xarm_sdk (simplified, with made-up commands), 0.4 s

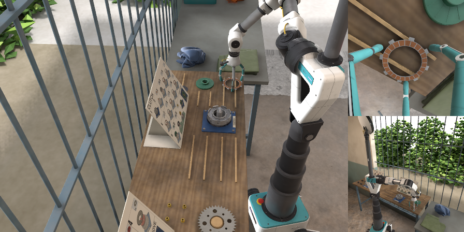R 134 -599 11, 0 0 -100, -22 -98 0, 124, tips 0 -69 200, 59 34 200, -60 34 200. Base. Camera 683 931 1257, -9 -72 -68, -98 17 -5
arm.set_servo_cartesian([134.0, -599.2, 11.4, 179.8, 0.0, -12.6])
arm.set_gripper_position(604)
arm.move_thumb(0.0, -68.6, 199.5)
arm.move_index(58.9, 34.3, 199.8)
arm.move_middle(-59.7, 34.1, 199.8)
base.move(0.0, 0.0, 0.0)

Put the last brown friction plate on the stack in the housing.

arm.set_servo_cartesian([134.1, -599.0, 10.3, 180.0, 0.0, -12.6])
arm.set_gripper_position(493)
arm.move_thumb(0.0, -60.2, 199.5)
arm.move_index(48.9, 28.2, 199.8)
arm.move_middle(-48.6, 27.6, 199.6)
